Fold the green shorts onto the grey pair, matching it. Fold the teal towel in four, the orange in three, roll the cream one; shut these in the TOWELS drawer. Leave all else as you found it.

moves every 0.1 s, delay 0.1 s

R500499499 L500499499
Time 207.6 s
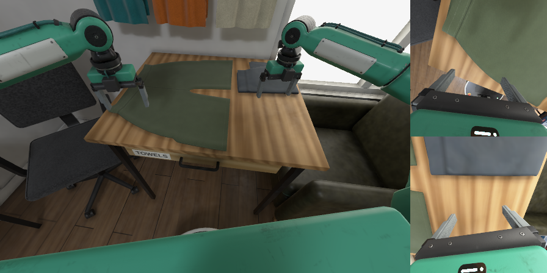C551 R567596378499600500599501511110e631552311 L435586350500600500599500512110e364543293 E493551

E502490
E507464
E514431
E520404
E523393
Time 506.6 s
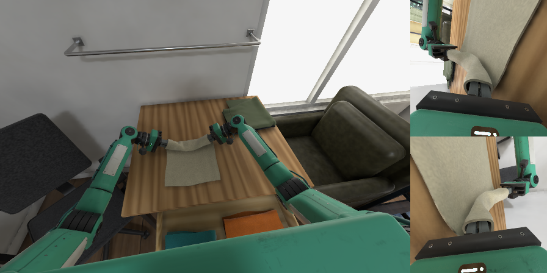C549 R494662378414550487450413499004e577636299 L459662373586550513452587486003e404636274 E491549

R500499499500500500510 L500499499500500500510
R501498498500500500504 L500499499500500500505
hold
R501499499500500500497
L500499499500500501497
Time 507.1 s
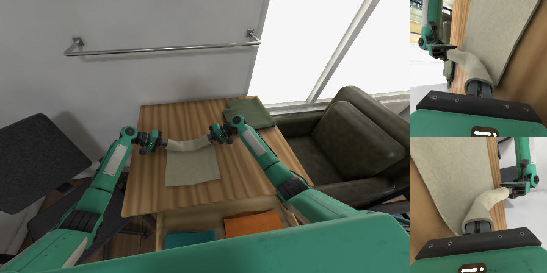C549 R495662378414550487450414499004e577636299 L459662373586550512452587486007e404636274 E491549

R500499499500500500504
R500499499500500500506 L500499499500500500506
hold
hold
hold
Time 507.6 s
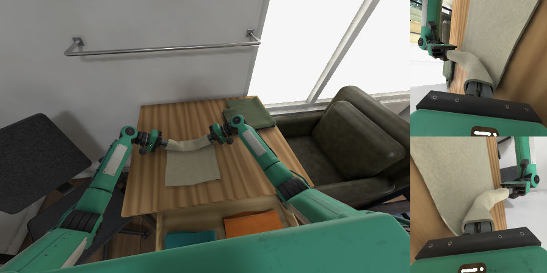C549 R495662378414550487450414499009e577636299 L459662373586550512451586486009e404636274 E491549

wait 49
R502498499 L497498499
R505498500 L495498498
R509498500 L492498497
R511498500 L490498496
R511498500 L489497496
R511497500 L489498497
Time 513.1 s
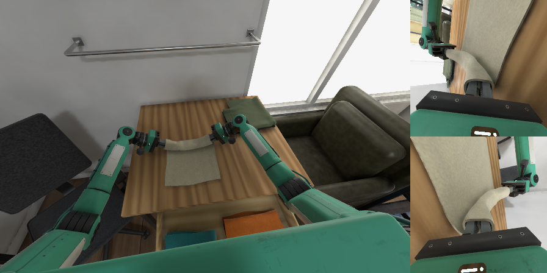C549 R498661378414550487450414499009e579636299 L456661372586550512452586486009e402636272 E491549

R512497500 L488498497
R513498500 L488498496
R512498499500500500497 L489498496
R512498499 L489498496
R512498500500500500506 L488498496
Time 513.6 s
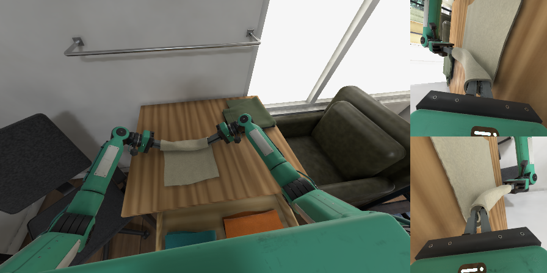C549 R504661379414550487450414499004e582635298 L450661371586550512451586486009e399636271 E491549

R512499500 L488499496
R512499500 L489499496
R510498499 L491498496
R508498499 L492498497
R506499499 L494498498
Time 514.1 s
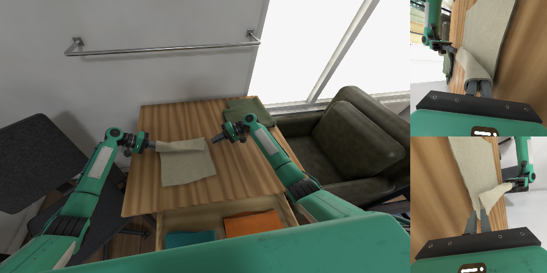C549 R510660379414550487450414499010e586635297 L444660370586550512451586486009e396635269 E491549

R504499500 L497499498
L499499499
hold
hold
hold
R499494498501505500506
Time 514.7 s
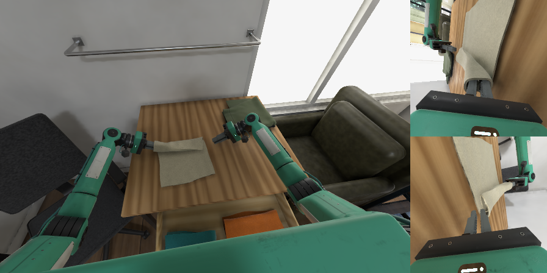C549 R511660379414550487450414499010e586635297 L443660369586550512451586486009e396635269 E491549

R498488498501509500514
R497484497501512501500
R495481496501513501506
R495481496501514500500
R494483497501514500511
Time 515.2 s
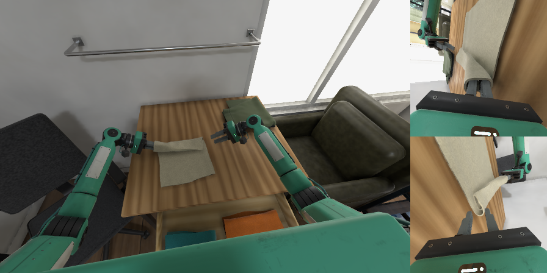C549 R510654378413550502451413506030e589638290 L443660369586550512451586486009e396635269 E491549

R492487498501515501500
R489490498501516501510
R487492498502517501500
R486492498502517501509
R485493497501517501500
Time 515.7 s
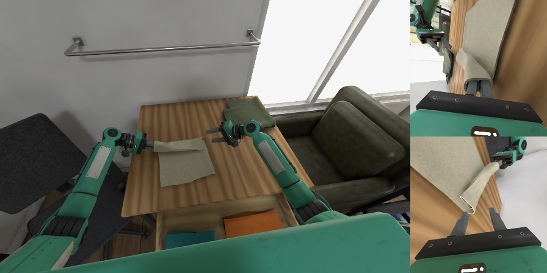C549 R504648377418548530455413519059e588644279 L443660369586550512451586486009e396635269 E491549

R485493497501517500510
R484493497502518500500
R484493497502518501510e466514480
R483494497501518501500e459514478
R483494497501517500510e456512478
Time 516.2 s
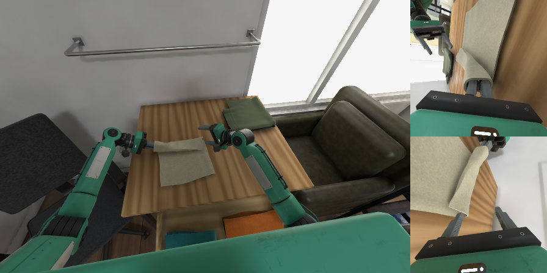C549 R496644376431546555465411530080e574651269 L443660370586550512451586486009e396635270 E491549

R484495497502517500500
R485496497502517500510
R485496497501517501500
R487496497501516501500
R492497499501510500500e475500490
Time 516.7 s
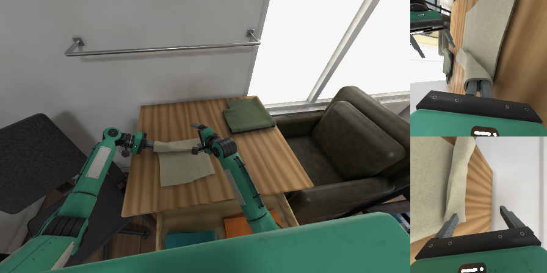C549 R487642375451544575476410538100e549655256 L443660370586550512451586486009e396635270 E491549

R498499499e503500504
R502499500500501500500e518500512
R499500500500503500504e507499507
R490501500501508500500e481499496
R488501500501509500500e476498494
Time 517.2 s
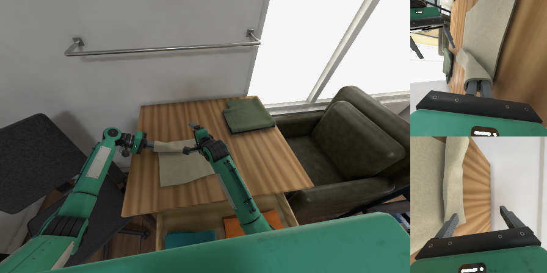C549 R484642375458544579480410539104e548654257 L443660370586550512451586486009e395635269 E491549

Re496499503
R500499500e514500512
R501500500500501500503e514500513
R494501501501506501500e492498503
R487503502501510501504
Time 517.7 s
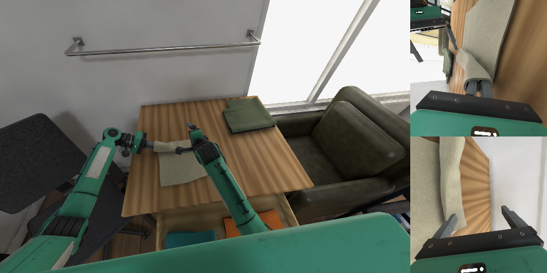C549 R481643376465543583483410540107e548654259 L443660370586550512451586486009e396635270 E491549

R486504501501510500500e472496495
R490505501501509500500e484497501
R496507501e493498501
R500508500500502500500e498500500
R502505499
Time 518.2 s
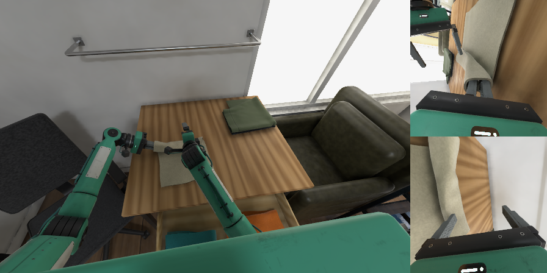C549 R476646377476542588489409541110e540653257 L443660370586550512451586486009e396635270 E491549

hold
hold
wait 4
R501500500
hold
hold
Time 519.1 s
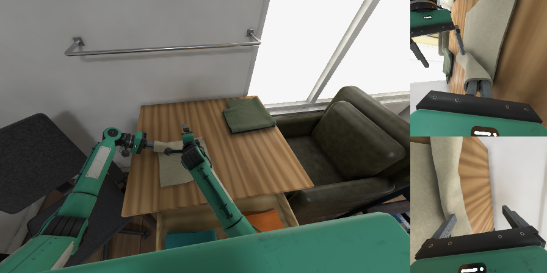C549 R477647377477542588489409541110e540653257 L443660370586550512451586486009e396635270 E491549

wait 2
R502501499
R502502499
R501502499
R501502499
R501502499
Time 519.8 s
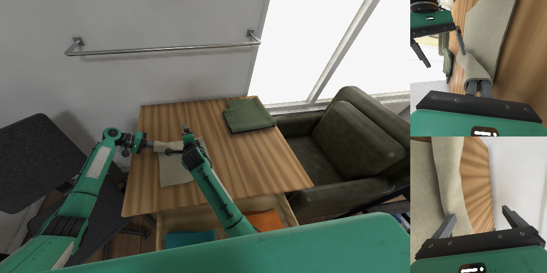C549 R477649377477542588489409541110e541653257 L443660370586550512451586486009e396635270 E491549

R501502499
R501502499
R501502499
R501499499
hold
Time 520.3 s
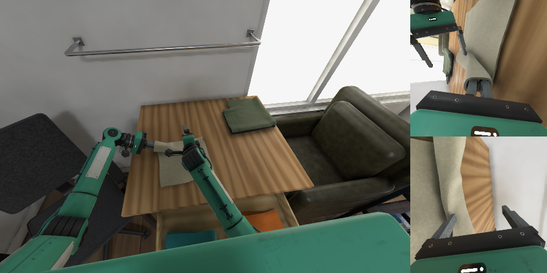C549 R477650377477542588489409541109e541653256 L443660370586550512451586486009e396635270 E491549

hold
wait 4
L498499499
L495499498
L492499498
L491499498
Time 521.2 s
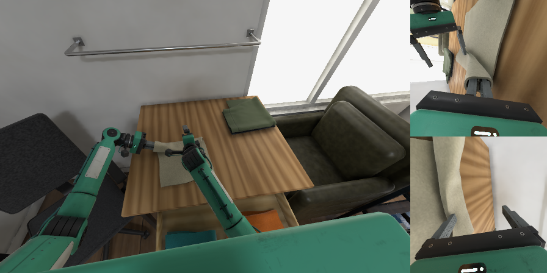C549 R477649377477542588489409541110e541653257 L441660369586550512452586486009e395635269 E491549

L490499498
L490499497
L490498497
L490498498
L489498498
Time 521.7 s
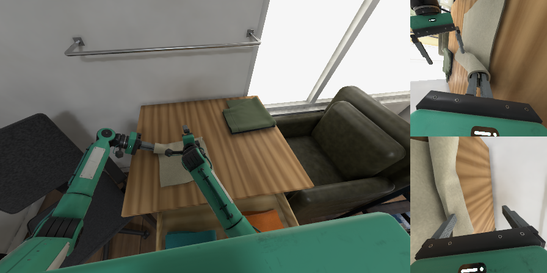C549 R477649377477542588489409541110e541653257 L436660369586550512452586486009e393634269 E491549

L489498498
L491498497
L492499497
L493499498
L495499499
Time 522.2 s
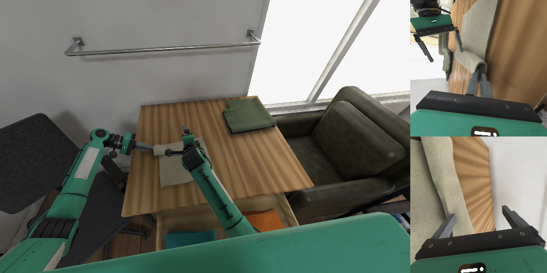C549 R477649377477542588489409541110e541653257 L430660368586550512452586486009e391633268 E491549

L498499499
hold
hold
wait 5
R501496500501500501500 L501493501501496500507
R502492500502500501500 L502486503502491499514
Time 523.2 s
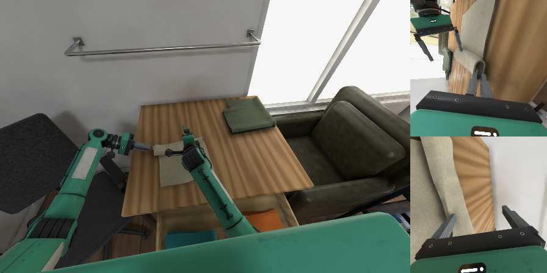C549 R477649377477542588489409541110e541653257 L429660368586550512452586486009e390633268 E491549

R502488500503499501500 L502481504503488498500
R502487500503499501500 L502479505504487498507
R502488501503499501500 L501479505504486498500
R502489501503499501500 L502482505503486498509
R502492502503499501500 L503486506504485498500
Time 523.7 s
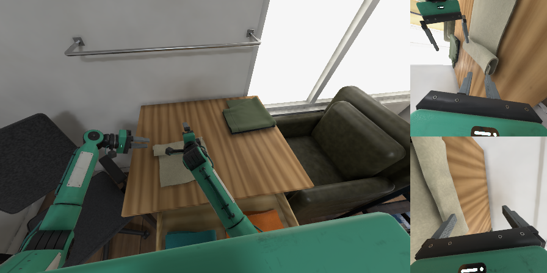C549 R477644378475537589490407536110e543653258 L429650370581546535458589480038e390637258 E491549

R502495504503499501500 L505489508504484498509
R503497506503499501500 L506491509504482498500
R503497508504499501500 L507491510505482498508
R503497508504499501500 L508491510505481498500
R503497508504499502500 L509491510505481498509
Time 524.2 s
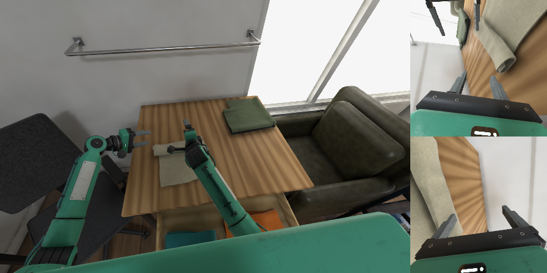C549 R478642381473532591491405531110e544653259 L431646375569541559467591476056e394642251 E491549

R503497509503499502500 L509492509505481498500
R503497510503499501500 L509492509505481497509
R503497510504499501500 L508492510505482497500e538514494
R503498509504499501500 L508492510505482498509e545514496
R503498509504499501500 L508493508505482498500e550513497
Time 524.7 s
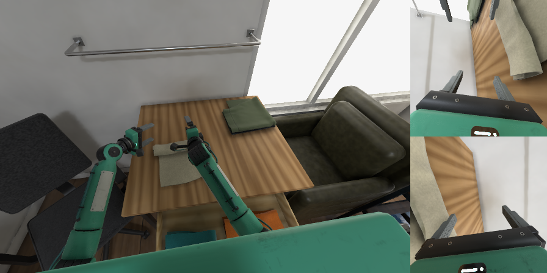C549 R479641387470525592493403524110e547653263 L436642381544531584481595475082e413651245 E491549

R503497508503499501500 L508493507505483498508
R502497507503499501500 L507495507504483498500
R502497507503500501500 L505494506503484499509
R502498506503500501500 L504495504503485499500
R501498504503499501500 L503497503503487499500
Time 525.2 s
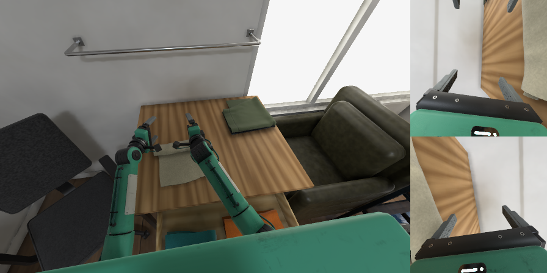C549 R480640391469519593494402518110e547652265 L438638385517523596491597478100e441654244 E491549

L502498501502492499500
hold
hold
hold
hold
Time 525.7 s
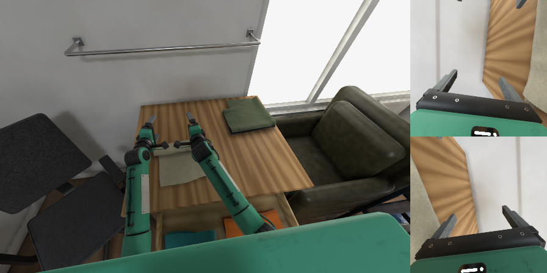C549 R480640392468517593495401516110e548652266 L439638386508521598494598480100e449653244 E491549

R500499499
R499499499
hold
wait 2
Le489501501
L500499500e469502500
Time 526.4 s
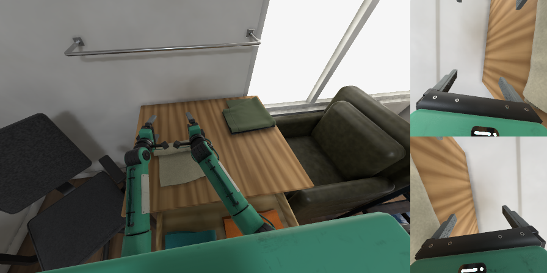C549 R480640392468517593495401516110e547652266 L439638386508521598495598480100e447654244 E491549

L500499500e454502499
Le449500500
Le450497502
Le451494504
L501499498500501500500e452491506
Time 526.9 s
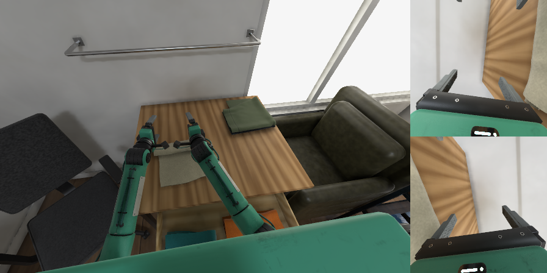C549 R480640392468517593495401516110e547652266 L439638386507521598494598480100e423653244 E491549

L502499499e452488508
Le453485510
L501499499e455482512
Le456480513
L501499499e458477515
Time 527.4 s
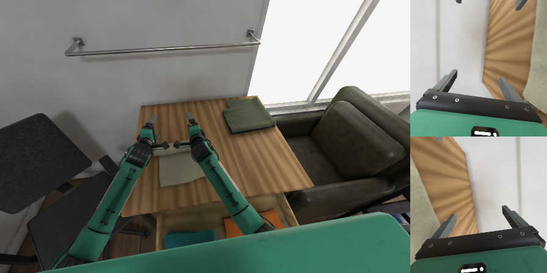C549 R480640392468517593495401516110e547652266 L439638386507521598494598480100e399645249 E491549

Le459474517
R501499499 L501499499e461471519
Le464469521
L502499499e467466522
Le470464524
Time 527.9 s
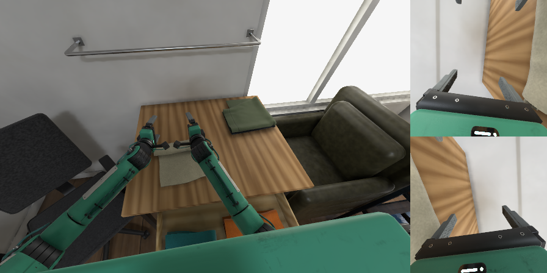C549 R480640392468517593495401516110e548652266 L439638386507520598494598480100e379630259 E491549

Le476468521
hold
L501499499
hold
hold
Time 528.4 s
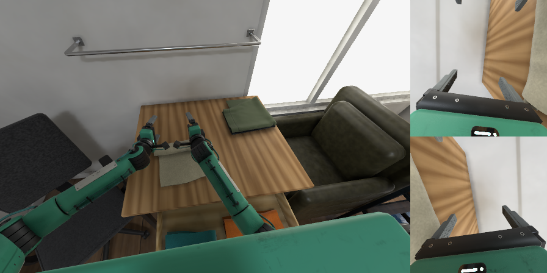C549 R480640392468517593495401516110e548652266 L439638386507520598495598480100e373622264 E491549

hold
Re508499507
R501498499e523497519
R501498499e534494528
Re538490533
Re537487535
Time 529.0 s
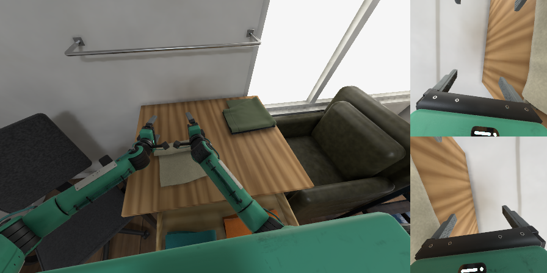C549 R480640392468517593495401516110e556651272 L439638386507521598494598480100e373622264 E491549

R500498499e535483537
Re533479539
Re530475540
R500499500e527472539
R500498500501499501500e523470539
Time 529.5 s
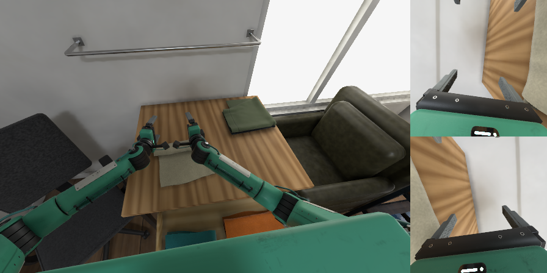C549 R480640392468517593495401516110e577639294 L439638386507521598494598480100e373622264 E491549

R500498499e520467538
Re516465538
Re511462537
R500500499e506466531
Re502480518
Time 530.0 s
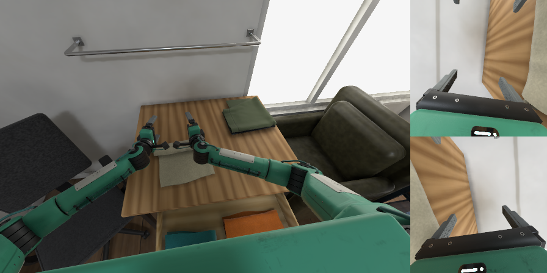C549 R480640392468516593495401516110e584625310 L439638386507521598494598480100e373622264 E491549

hold
hold
hold
hold
R499499503 L504500502501496499503
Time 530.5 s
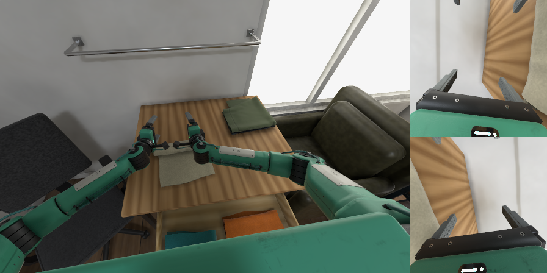C549 R480640392468517593495401516110e585619314 L439638386507521598494598480100e373622264 E491549

R497499507501500500500 L507501505502491499507
R496500511502500500500 L511503507503487499500
R497501513 L512503507504486498503e535520511
R497501512501500500500 L511504506504486498500
R497501509 L508504504503488499500
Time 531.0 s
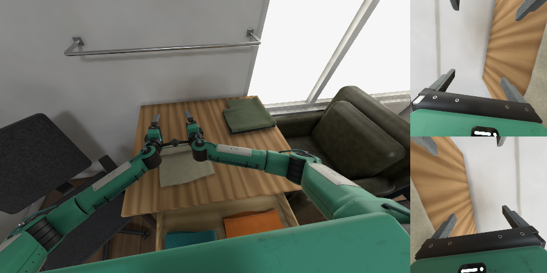C549 R478640396468515593495401514110e582619315 L443640389492517598500599483110e384629267 E491549

R498504504501499500500 L505507502502493499500
R500507501 L502509500
R501510499 L500511499
R500511498 L500510499
R500510499 L500510499
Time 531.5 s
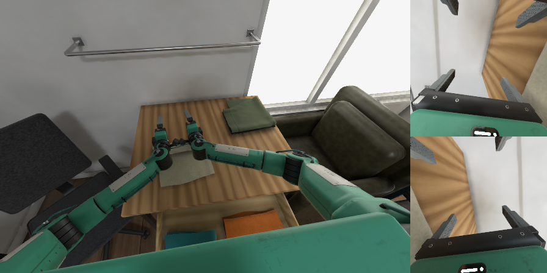C549 R477644399467514593495401513110e580621315 L445645390481514597503599487110e394635268 E491549

R500508498 L501507498
R502503492 L503503492
R505499484 L504499484
R507496477e511502496 L506497477
R508497473e512502494 L507496473
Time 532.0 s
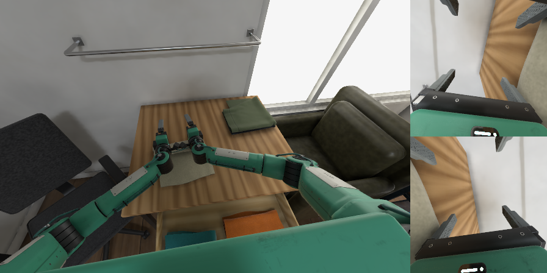C549 R478647395467514593495401513110e583623312 L446647386481514597503599487110e393637264 E491549

R508497473e512503493 L507497473
R507497475e510504493 L507497475
R505498480e508504494 L506498479
R505499484e506503495 L504498484
R505498486e505502495 L504499486
